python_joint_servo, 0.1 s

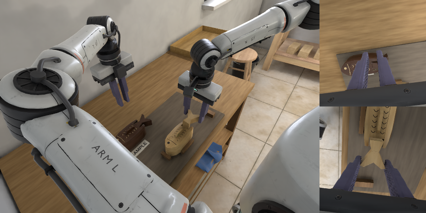R joints 107 10 -107 95 -80 75 -31, 441 5 93, 10 -1 -99, 92 38 9, 53. L joints 109 26 -113 61 -68 86 53, 590 220 154, 0 0 -100, 36 -93 0, 18. Torso joints 272. Base. Camera 95 285 576, 66 -28 -70, -45 -89 -7
right.servo_j([1.873, 0.171, -1.874, 1.653, -1.389, 1.307, -0.534])
right.gripper.move(0.053)
left.servo_j([1.908, 0.453, -1.970, 1.072, -1.187, 1.506, 0.917])
left.gripper.move(0.018)
torso.move(0.272)
base.move(0.000, 0.000, 0.000)

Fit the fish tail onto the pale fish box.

right.servo_j([1.837, 0.176, -1.864, 1.597, -1.349, 1.319, -0.599])
right.gripper.move(0.043)
